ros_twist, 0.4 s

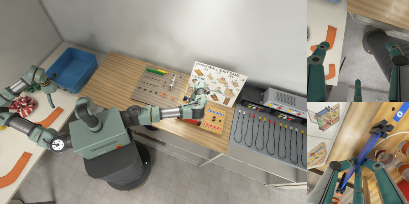R 123 -749 58, 3 -6 -100, -73 68 -6, 1, tips 0 -11 147, 6 4 146, -6 4 146. L 399 213 329, 0 0 -100, 0 -100 0, 142, tips 0 82 147, 71 -41 147, -71 -41 147. Base. Camera -377 -165 1277, 45 -18 -87, -38 -92 0

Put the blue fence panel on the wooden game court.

right_twist: {linear: {x: 0.000, y: 0.000, z: 0.000}, angular: {x: 0.00, y: 0.00, z: 0.00}}
right_gripper: {position: 0.007}
right_thumb: {thumb_x: 0.000, thumb_y: -0.038, thumb_z: 0.015}
right_index: {index_x: 0.042, index_y: 0.026, index_z: 0.022}
right_middle: {middle_x: -0.041, middle_y: 0.025, middle_z: 0.023}
left_twist: {linear: {x: 0.000, y: 0.000, z: 0.000}, angular: {x: 0.00, y: 0.00, z: 0.00}}
left_gripper: {position: 0.142}
left_thumb: {thumb_x: 0.000, thumb_y: 0.000, thumb_z: 0.000}
left_index: {index_x: 0.000, index_y: 0.000, index_z: 0.000}
left_middle: {middle_x: 0.000, middle_y: 0.000, middle_z: 0.000}
cmd_vel: {linear: {x: 0.000, y: 0.000}, angular: {z: 0.000}}
